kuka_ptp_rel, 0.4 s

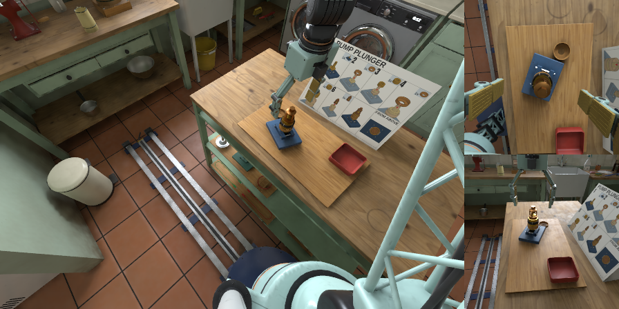R joints -21 30 120 0 30 149, 625 227 1009, 0 0 -100, 79 -61 0, 153. Torso joints 166. Camera 42 235 1578, 46 19 -87, 38 -93 0

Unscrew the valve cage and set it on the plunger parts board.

PTP_REL {A1 0.18, A2 2.65, A3 1.37, A4 0.23, A5 -4.23, A6 -0.44}
GRIP(84.3)
